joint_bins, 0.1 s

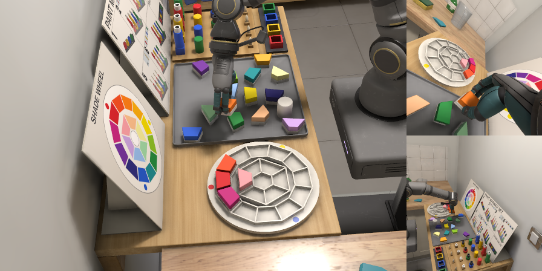R joints 47 18 50 104 26 55 -85, 463 85 93, 0 0 -100, 30 95 0, 26, tips 13 20 104, 18 58 105, 4 59 105. Torso joints 538. Base. Camera 468 880 865, 5 -67 -74, -100 2 -8

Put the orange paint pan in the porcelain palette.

114 141 130 115 116 142 119 35 129 130 127 128 128 128 128 126 127 128 128 128 128
